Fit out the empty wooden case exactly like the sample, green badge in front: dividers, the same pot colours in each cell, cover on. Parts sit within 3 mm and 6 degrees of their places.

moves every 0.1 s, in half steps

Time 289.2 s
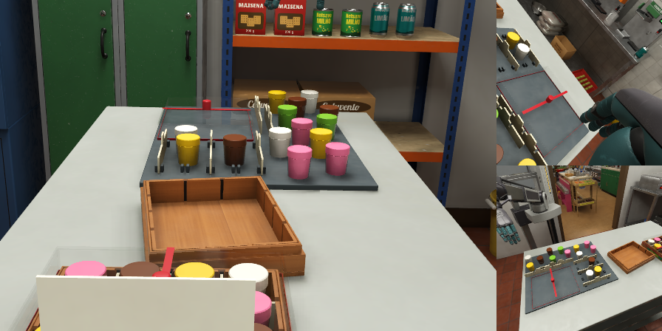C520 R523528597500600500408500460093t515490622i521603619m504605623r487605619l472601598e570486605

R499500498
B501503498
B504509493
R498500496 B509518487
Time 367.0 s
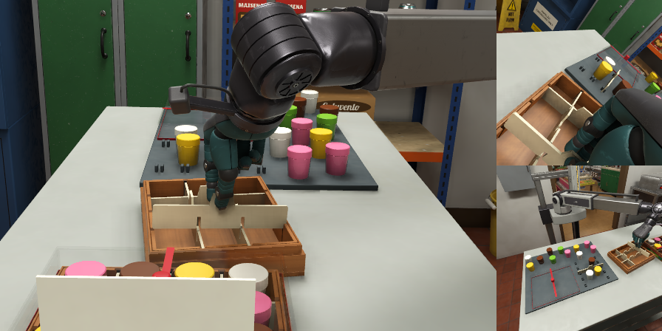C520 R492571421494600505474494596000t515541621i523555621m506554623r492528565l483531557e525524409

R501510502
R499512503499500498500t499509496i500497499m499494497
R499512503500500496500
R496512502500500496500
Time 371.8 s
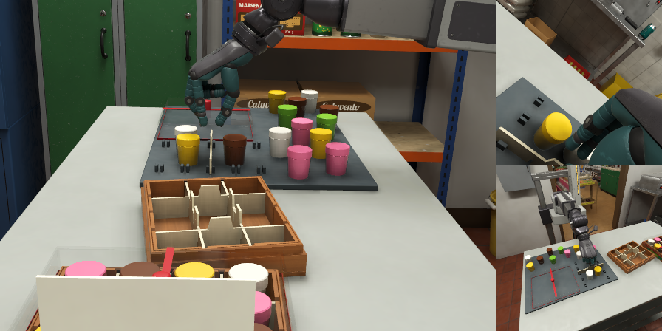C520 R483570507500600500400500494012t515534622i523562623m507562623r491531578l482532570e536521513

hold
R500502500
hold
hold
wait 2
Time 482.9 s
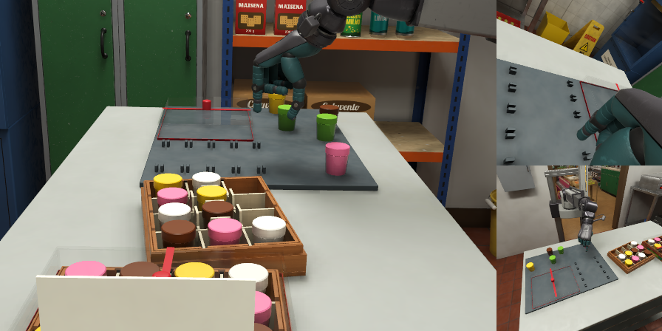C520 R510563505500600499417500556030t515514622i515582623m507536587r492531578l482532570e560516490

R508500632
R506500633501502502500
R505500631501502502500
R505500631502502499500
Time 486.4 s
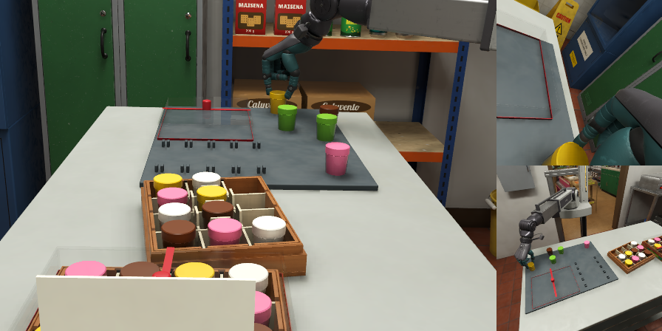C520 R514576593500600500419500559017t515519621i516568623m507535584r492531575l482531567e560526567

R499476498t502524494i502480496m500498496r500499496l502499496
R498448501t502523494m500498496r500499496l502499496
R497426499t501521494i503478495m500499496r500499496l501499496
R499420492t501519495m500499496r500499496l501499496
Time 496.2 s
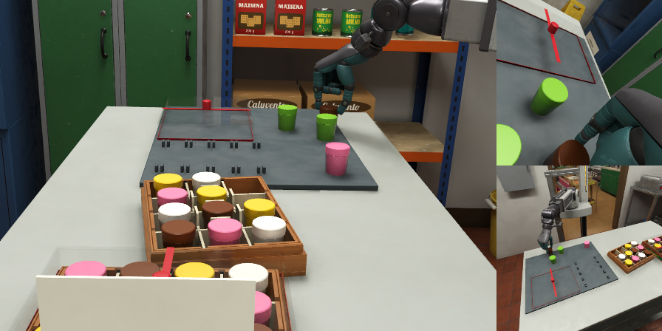C520 R540575561499600500419499559017t515522622i515573623m507536586r491531578l481532570e588527537

Rt501505498i502485498m500499497r500499496l501499498
Rt502515496i503480496m500498496l502499496
R500498500t501520495i502482496m500498496r501499496
R500478500t502523494i502480496m500498496r501499496l502500496
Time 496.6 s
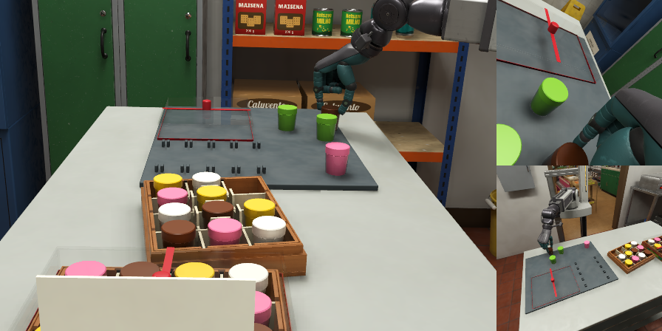C520 R540575561499600500419500559017t515520622i516568623m507534583r491530575l482531567e588527537

R498452501m500498496r500499496l502500496
R498432501i503479495m500499496r500499496l501499496
R496424495t502520495m500499496r500499496l501499496
R488434473m500499496r500499496l500499496
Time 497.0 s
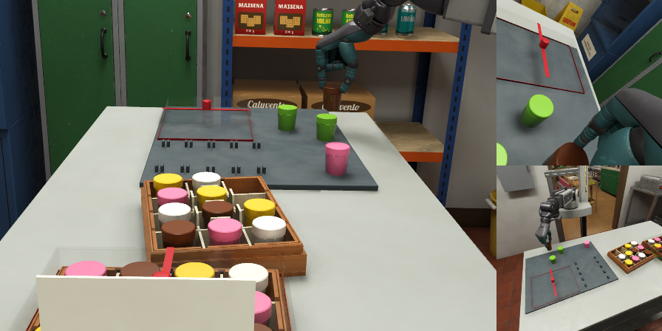C520 R540562561499600500419499559016t515520622i515569623m507533578r492529571l483530562e588516537

R478450446t502521494m500499496r500499496
R470472417m500499496r500499496l500500498
R463488396
R458498385m500500497r500500497l501501499
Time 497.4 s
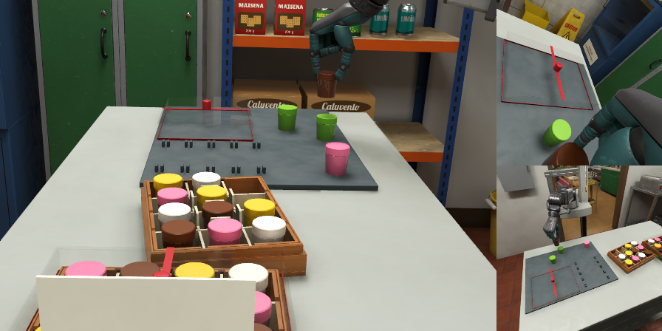C520 R535555544499600500419499559015t515520622i515568623m507532573r492528567l483530558e583510523

R457500383500498500500
R458500385
R458500385497498499500m500501498r500501497
R458500385497498499500
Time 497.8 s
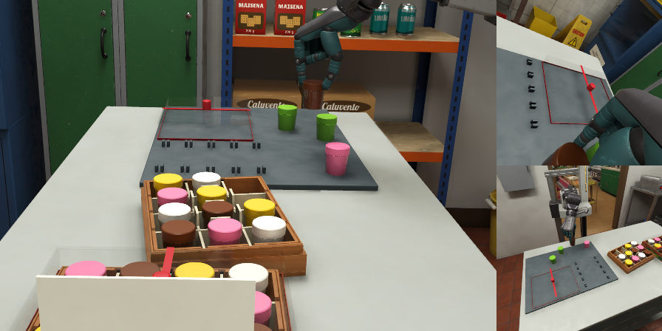C520 R526555519500600501419499558015t515520622i515569623m507532571r492528565l484531557e575510503

R460500384498496501500
R460500384
R459502387
R459502387
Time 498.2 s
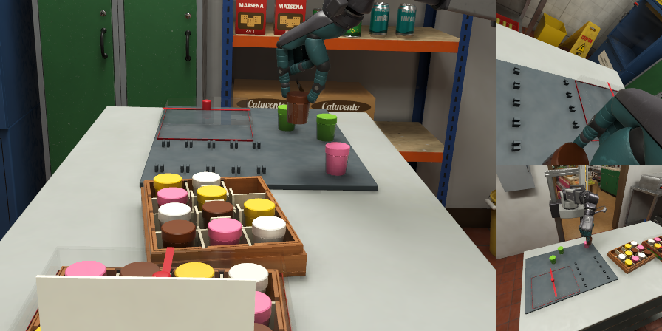C520 R517555494499600501418499557015t515520622i515569623m507533570r492529564l483531557e567510482

R458500385498498501500
R459498387498496501500
R459500387
R459502387
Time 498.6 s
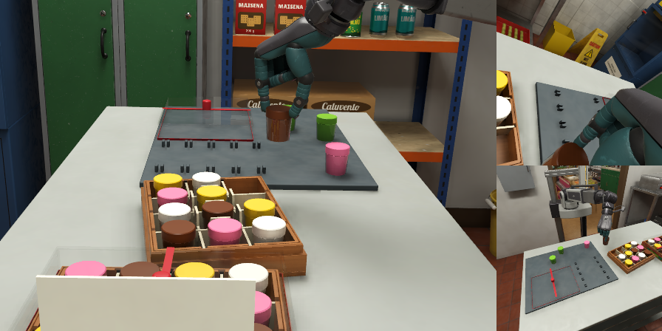C520 R509555468499600500417499556015t515520622i515569623m507533570r492529564l483531557e558509462

R461506391
R466514408
R474524426
R483530457498498501500
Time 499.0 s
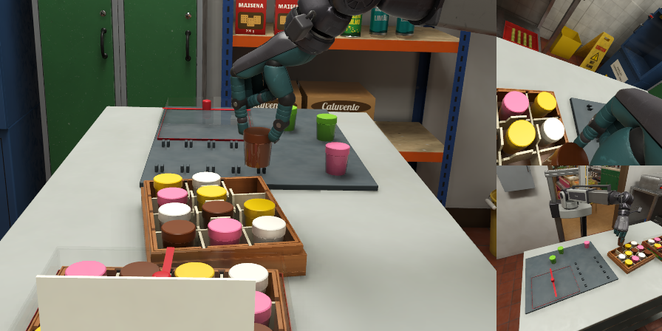C520 R502558447499600500417499556015t515520622i515569623m507533570r492529564l483531557e550512444

R491530480
R498518495
hold
R499500503
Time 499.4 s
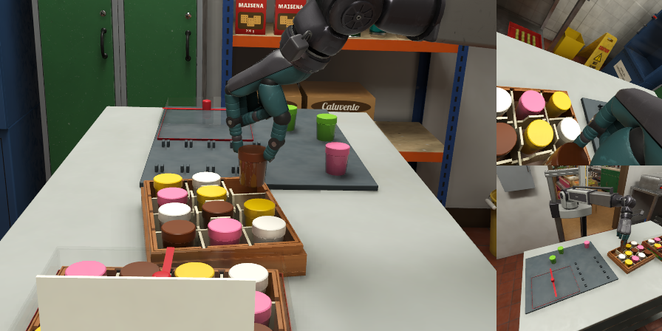C520 R501562444499600500417499555015t515520622i515569623m507533570r492529564l483531557e550515441

hold
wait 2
R500498504
hold
R500498504
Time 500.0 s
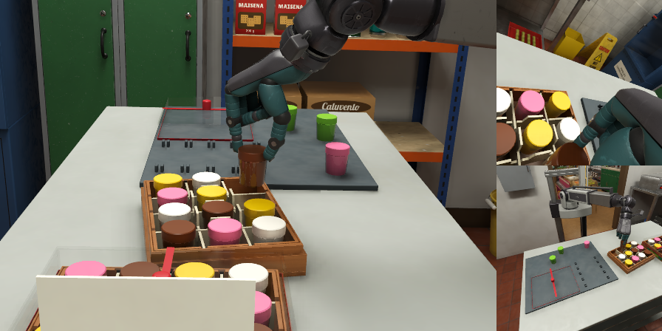C520 R501562444499600500417499555015t515520622i515569623m507533570r492529564l483531557e550515442

hold
hold
hold
R499512503
R498526501
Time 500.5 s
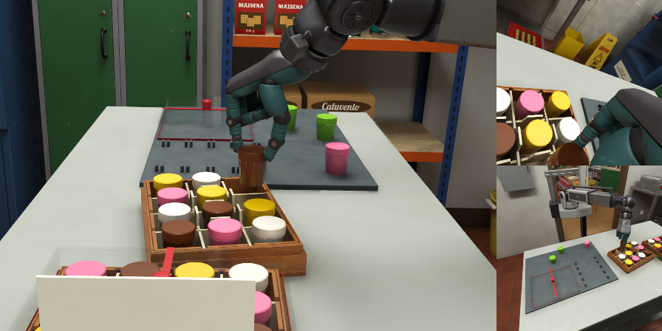C520 R501563445499600500416499555015t515520622i515569623m507533570r492529564l483531557e550516442

R498540501
R501550502
R501548502
R501540502t500516496i502484497
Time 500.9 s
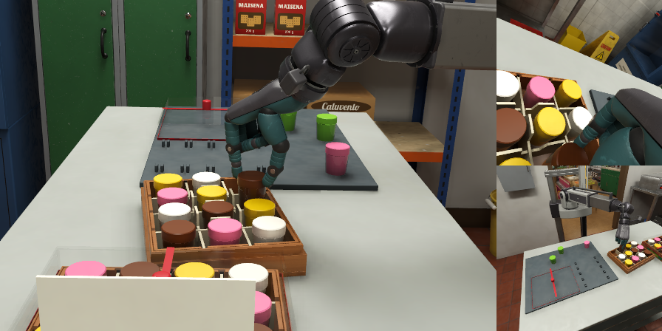C520 R501573444499600500417499555015t515520622i515569623m507533570r492529564l483531557e550524442

R498524501t500506499i501495499r500500499l500500501
R499512503t500499500i500501500r500500501l500500501
Rr499500500l501500500
Rt501499500r500500499l501500500
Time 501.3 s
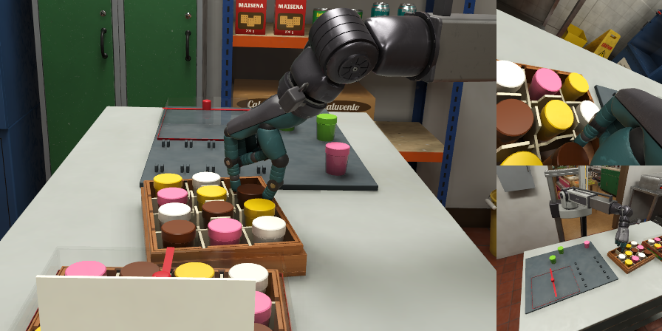C520 R501576444499600500416499555018t515519622i515571623m507533570r492529565l483531557e550527442

Rt500499500i500501500r500500499
Rt500497500i500502500
Rt500494500i500509500m500500504r500500503l500499503
Rt500496500i500508500m500501506r499501507l499500508
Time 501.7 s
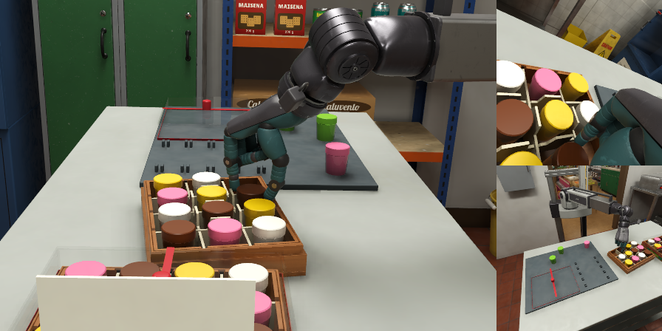C520 R501576444499600500417499555023t515516622i515574623m507533571r493529566l484530557e550527442

Rt500499500i500505500m499502511r499501505l499500507
R499490503t500502500m500501505r499500503l499502506
R499468503m500500507r500501503l500502507
R507450510499502498500t500499500i500502500m500501506r500501503
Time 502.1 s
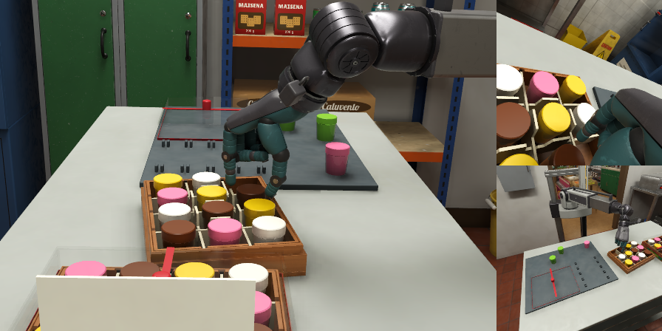C520 R501573445499600500417499555027t515515622i515579623m507534580r492530573l482531565e550525442

R522444530499504498500r500501503
R538452557500510500500r499501503
R556470582502518499500m500501502l500501502
R570486598502524499500m500501502
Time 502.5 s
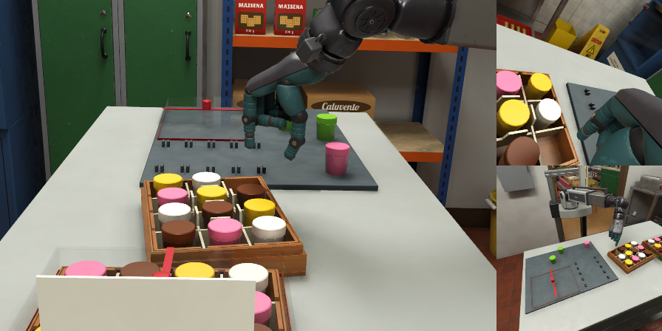C520 R509564456499600500421500561030t515514622i515582623m507535585r491531577l482532569e557516450

R575494605500526500500
R575500605499528498500
R575504605501530497500
R571508602501528497500
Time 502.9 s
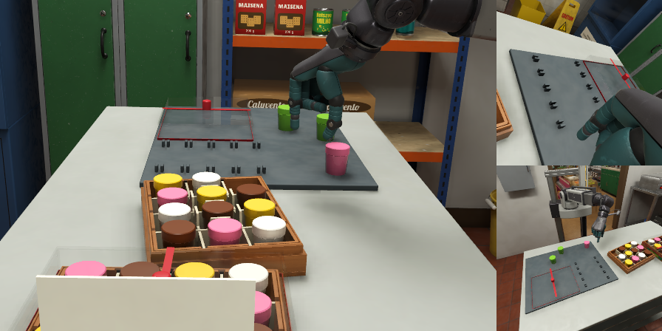C520 R525563478499600499435500576030t515514622i515582623m507536587r491531578l481533570e570516465

R561514589501520497500
R549520570501514497500
R532524547
R516522526502502499500
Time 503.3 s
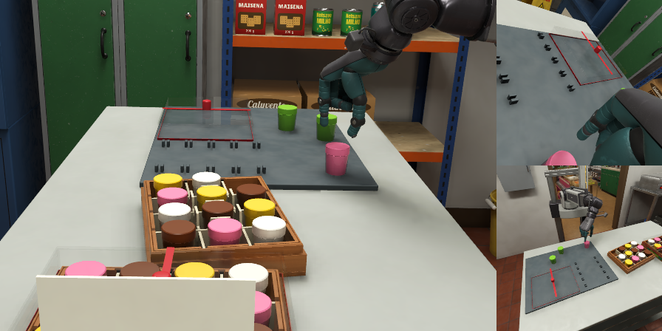C520 R536567493500600499444501583030t515514622i515582623m507536587r491531578l481533570e579519476

R505512511
hold
hold
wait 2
R498502501
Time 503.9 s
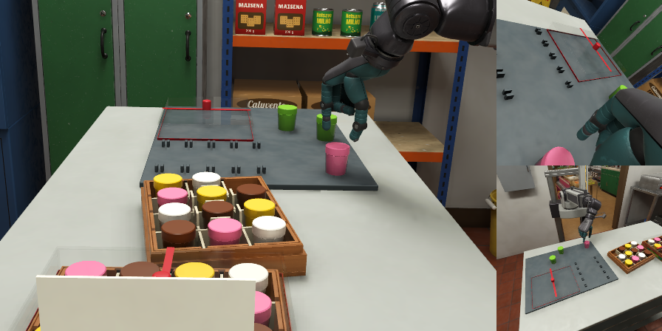C520 R537568494500600500444500583030t515514622i515582623m507536587r491531578l481533570e580521477

hold
hold
R499510503
R496520502500502500500t500501500
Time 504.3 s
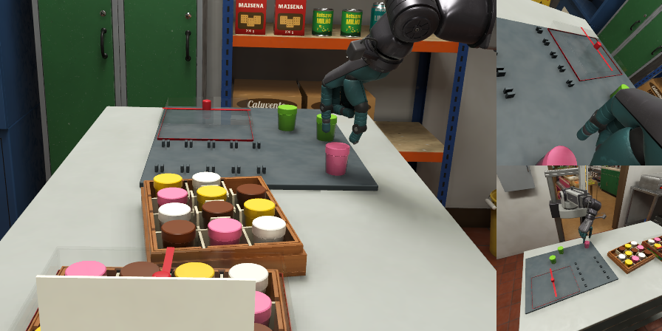C520 R537570494500600500444500583030t515514622i515582623m507536587r491531578l481533570e580522477

R496528502t500505500i500496500
R498528501t500508500i500493500
R499524503t500510500i500490500
R499514503i500491500
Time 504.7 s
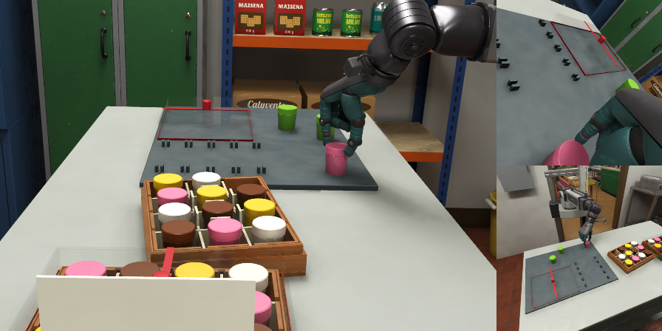C520 R536575494500600500445500583018t515522622i515574623m507536587r491531578l481533570e579526476

R499506503i500493500
Rt501497499i501493499m500500499
Rt501506498i502485498m500499497r500499496l501499498
Rt502516495i503479495m500498496l502499496
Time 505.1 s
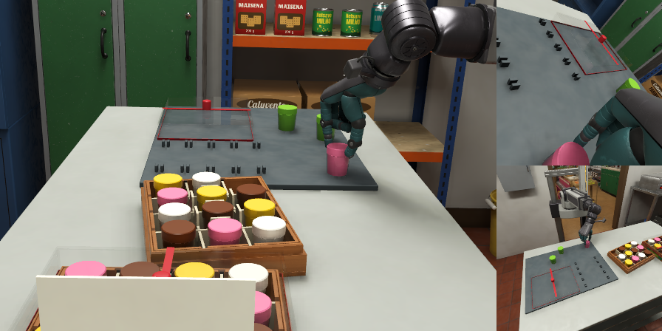C520 R536576494500600500445500583018t515519622i515569623m507535585r491531576l482532569e580527477

R498498501t501520495m500498496r501499496
R498478501t502523494i503479496m500498496r500499496l502500496
R499454503m500498496r500499496l501500496
R499434503t502522494m500499496r500499496
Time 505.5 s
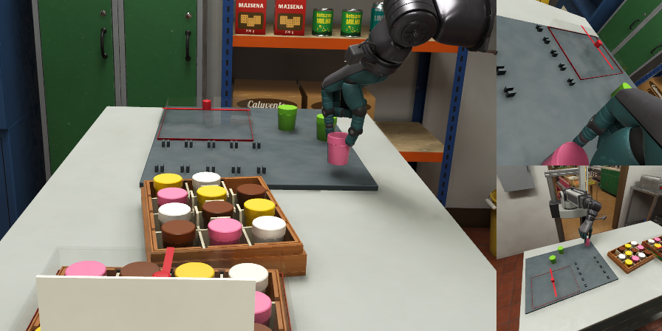C520 R536569494500600500445500583015t515520622i516568623m507533580r492530572l483531563e580523477

R495426498t502520494m500499496r500499496l501500496
R482434484500496500500m500499496r500499496l501500496
R464450468500492500500m500499496r500499496l501500496
R440470448500486500500i501482495m500499496r500500496
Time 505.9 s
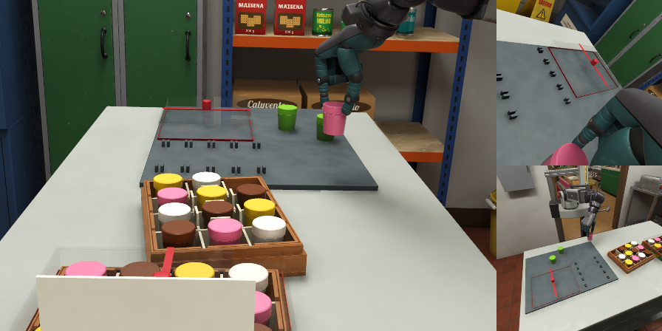C520 R531556489500600500441500581016t515518622i516566623m507532575r492528567l483531558e576511474

R421484430500478500500m500500496r500500496l500500498
R414496424500472500500
R413500421498468501500
R413502422498470501500i503483496m500501498r500500497
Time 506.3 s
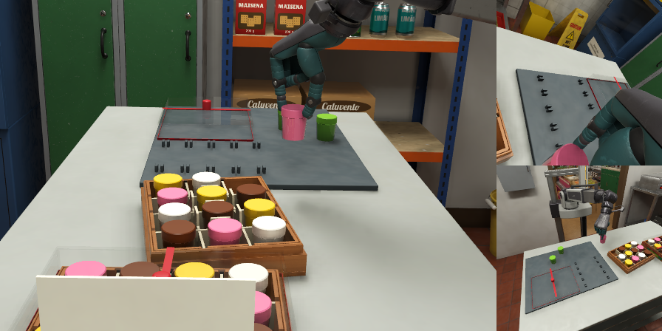C520 R513555472501600500426500567016t515518622i515566623m507532572r492528565l483531556e562509463

R417506425498472501500
R429516437499478503500t503523494
R445526450499486503500t502523493i502481495m500500499
R467532469498492501500
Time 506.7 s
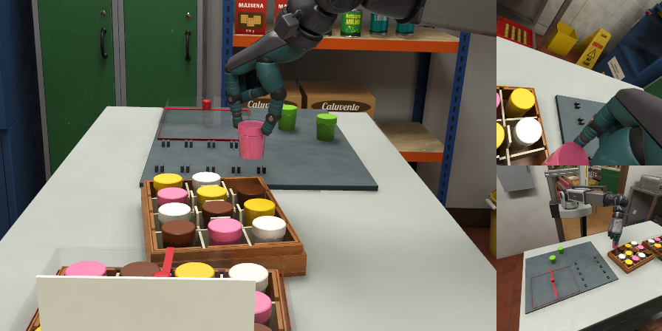C520 R499559459500600501417500556015t515520621i515569623m507533570r492528564l483531556e549511454

R483530486
R495518498t502521494i503479495
R499506503
hold
hold
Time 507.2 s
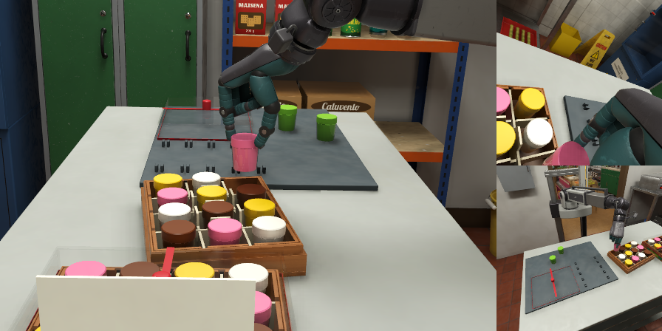C520 R498562458500600500417500556015t516521621i515569623m507533570r492528564l483531556e547515453

R500512500
R500526500
R499540503
R499550503
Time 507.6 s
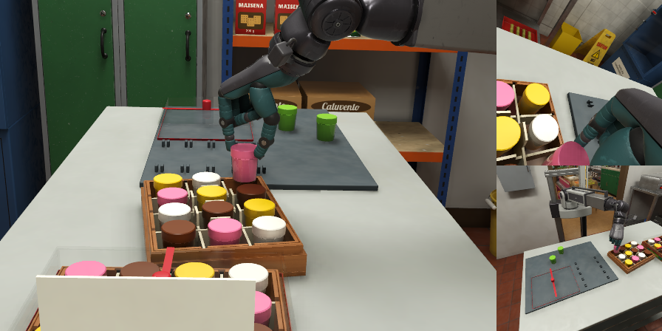C520 R498568457500600500417500556015t516521621i515569623m507533570r492528564l483531556e547520452

R499548503
R501542502t501515497i503483497r500500499
R501526502t500505499i501494499
R499512503t500499500i500501500r499500500
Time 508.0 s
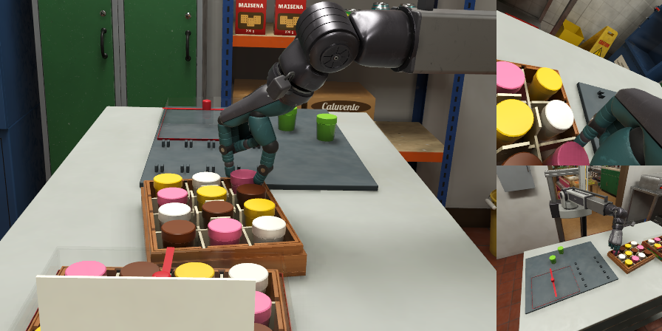C520 R498576457500600500417500556016t515520621i515569623m507533570r492528564l483531556e547527452

R499504503r499500500
Rr500500499
Rt500500499i500501500r500500499
Rt500498500i500504500m500500501r500500501l500500501
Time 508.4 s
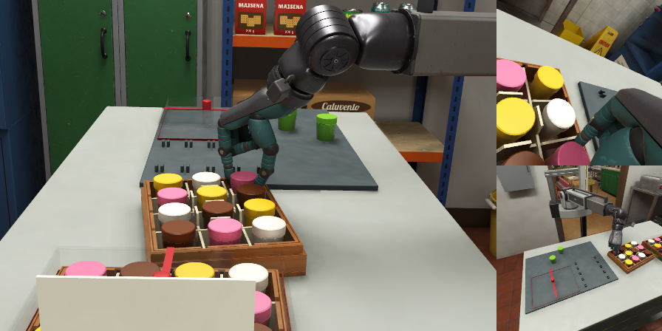C520 R498577457500600500417500556018t516519621i515571623m507533570r492528564l483531556e547527452

Rt500494500i500509500m500500503r500500503l500499504
Rt500495501i500507500m500502510r500501506l500499507
R499498503t500498501m500501507l500500505
R499488503t499501501m500500508r499502508l500501508
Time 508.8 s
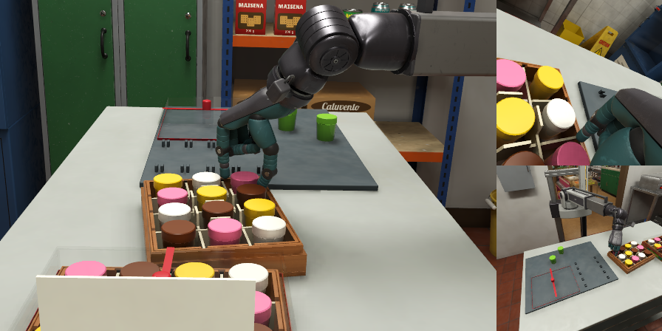C520 R498577457500600500417500556028t516513622i515579623m507534578r492529570l482530562e547527452

R499478503t500502500m499501506
R501472502t500502500m499501505r500502506l500501505
R501468502r500501503
R499474503m500501503l500501502
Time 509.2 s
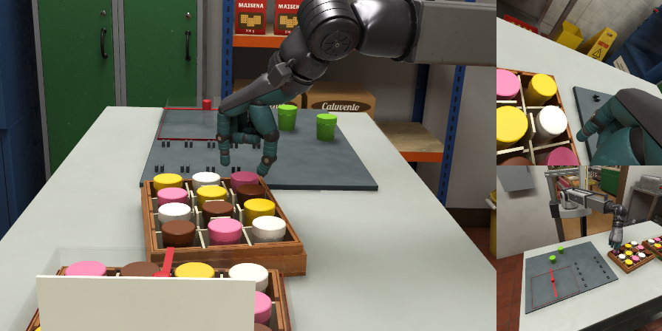C520 R498571457500600500417500556026t515516622i515579623m506534583r492531577l482532568e547523452

R499482503l500501503
Rm500501502
Rm500502502
hold
Rm500501501
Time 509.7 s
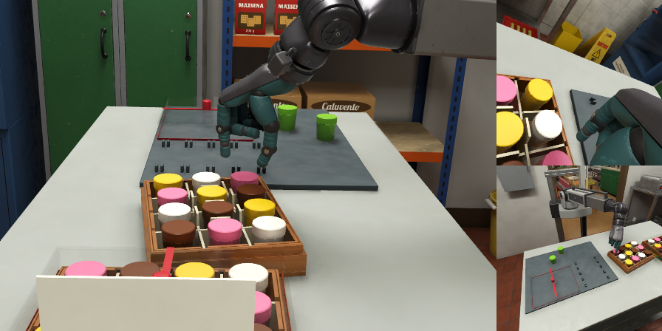C520 R498569457500600500417500556027t515516622i515579623m506536587r491531578l482532570e547521452

hold
Rt500497500i501504500m500502503
Rt499490501i503511499m499512518
Rt500481501i506519498m498539534
Rt500479500i505519497m500556531
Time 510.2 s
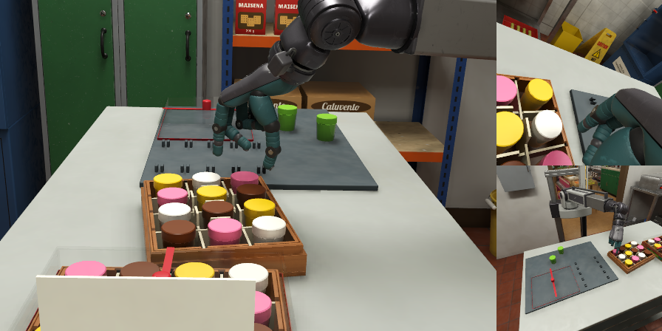C520 R498569457500600500417500556060t515502623i520594622m505560615r491531578l482532570e547521452

Rt500484499i503513497m501548516
Ri503506498m501530502
Rm501516499
hold
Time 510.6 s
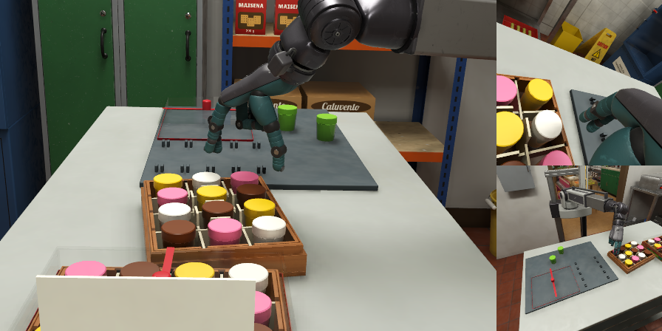C520 R498569457500600500417500556093t515490622i523603619m506603623r491531578l482532570e547521452

R498496505t500502500i501499501m500497500
R495484518t500505500i500495502m500490500
R493472538t500508500i500492502m500488500
R488472571500498500500t500510500i500491503m500489500
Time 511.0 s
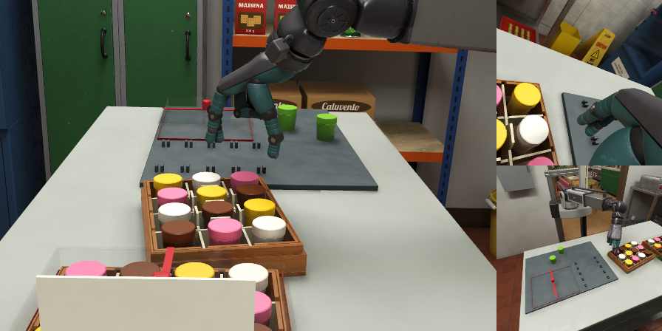C520 R497565463500600500417500555083t515496622i523597621m506593623r491531578l482532570e546518456

R481482600t500510500i500491502m500489500
R476492615500496500500t500511500i500493502m500489500
R476496620t500510500i500492501m500489500
R477498622500496500500t500509500i500491501m500489500
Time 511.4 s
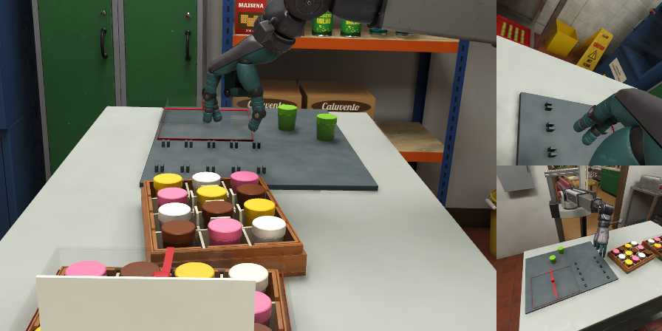C520 R492563487501600500415501553059t515509622i523587623m506579623r491531578l482532570e543516476

R476500624500496500500t500507500i500489500m500493500
R476500624501496502500t500506500i500490500m500495500
R477500622501496502500t500507500i500493500m500496500
R477500622501496502500t500508500i500497500
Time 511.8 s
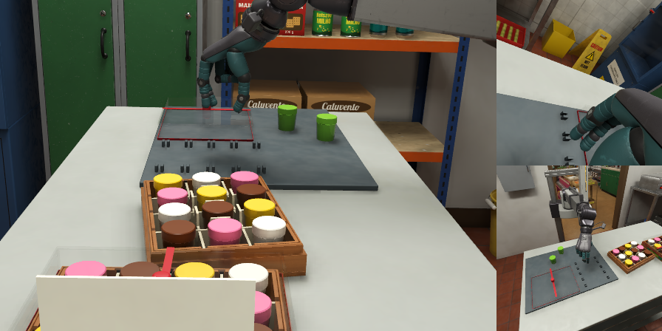C520 R487563514500600500413500550041t515518622i523575623m506572623r491531578l482532570e538516499

R475500622500496500500t500507500i500495500m500499500
R478500623500496500500t501506498i500491499m500495499r500500498l501500500
R477502622501496502500t500500499i500497500m501500500r500500499l500500501
R477504622501496502500t500501500i500499500m500501500
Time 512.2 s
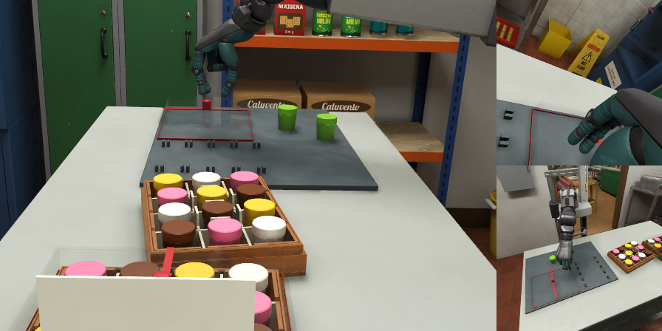C520 R482563540500600499412500547031t515523621i524569623m507569623r491531578l482532570e533516523

R478506614500496500500i500502500
R480512603
R484518583503498501500
R489522555
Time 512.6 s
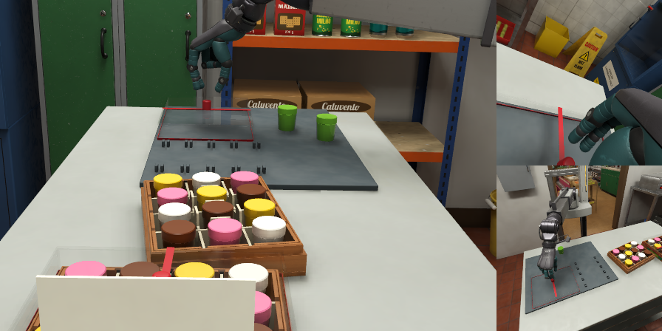C520 R478566561500600500411500545032t515524622i524571623m506571623r491531578l482532570e528518542

R494522531
R497514512
hold
hold
hold
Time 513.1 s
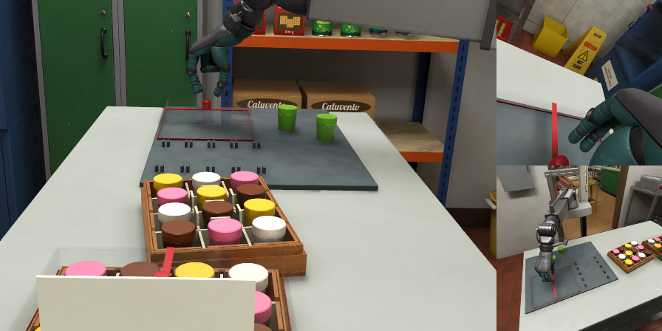C520 R477569563500600500411500545032t515524622i524571623m506571623r491531578l482532570e527521546

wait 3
R500500500
hold
hold
R499508498
R499516498498500501500t500502500i500499500m500499500
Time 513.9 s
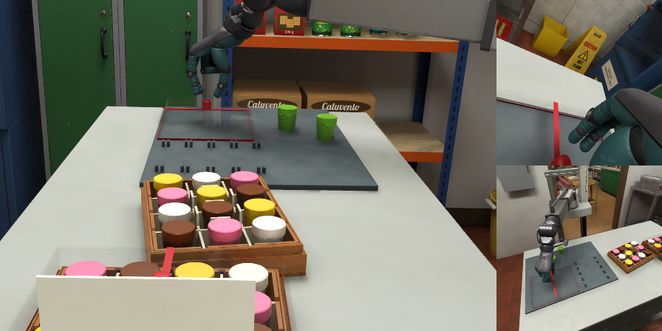C520 R477570563500600500411500545032t515524622i524571623m506571623r491531578l482532570e527521545

R499524498t500506500i500495500m500495500
R498528501t500509500i500492500m500492500
R498524501t500511500i500490499m500490500
R500514500t500502500i500499500m500499500
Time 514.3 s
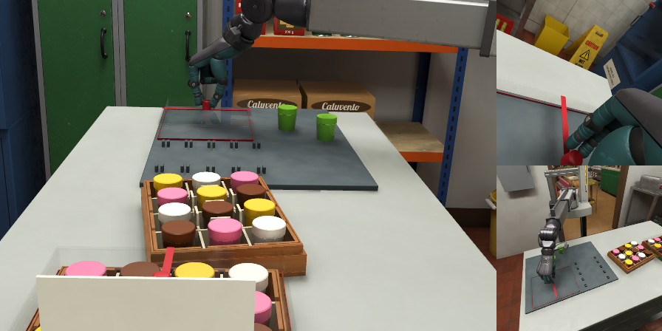C520 R477575562500600500411500545013t515533622i524562623m506562623r491531578l482532570e527526546

R500506500t500506498i500497500m500498499r500499498l501500499
Rt501511495i499496499m500496497r500499496l502499496
Rt501514494i499492498m500492497
Rr500499496l502499496
Rt501511496r500499496l502499496
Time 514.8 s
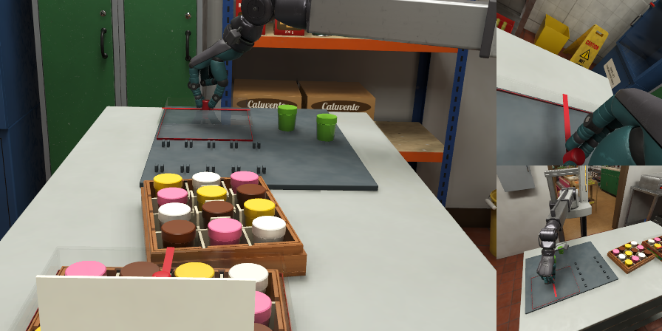C520 R477576562500600500411500545010t516536621i523560622m507562622r492530575l483531566e527527545

Rr500499496l501499496
R500496500r500499496l501499496
R501476502r500499496
R500450500r500499496l501500498
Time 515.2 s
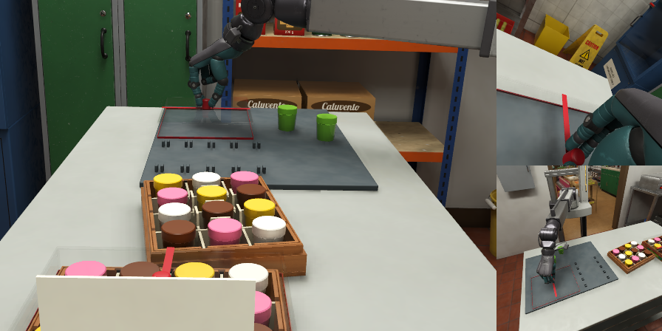C520 R477574563500600500411500545010t516536621i524560622m507562622r492529570l484529561e527525545

R500432500t501512496r500499496l500501498
R501424493
R503436468r500500496l500501499
R504456439
